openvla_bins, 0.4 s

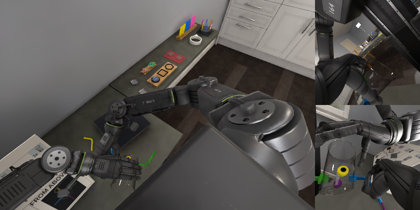R -163 209 561, 15 86 49, -66 46 -60, 0, tips 15 32 90, 16 45 91, 6 37 53, -9 36 47, -18 35 43. L -107 228 496, 41 49 77, -91 12 40, 81, tips 13 14 102, 18 -92 102, 3 -93 104, -10 -93 100, -24 -91 84. Base. Head -41 54. Camera 701, 0 -58 -81

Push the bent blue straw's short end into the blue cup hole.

152 122 127 125 184 110 2 128 128 128 128 128 128 128 128 128 128 128 128 128 128 128 140 122 117 152 121 162 255 128 128 128 128 128 128 128 128 128 128 128 128 128 128 128 128 128 128 128 128
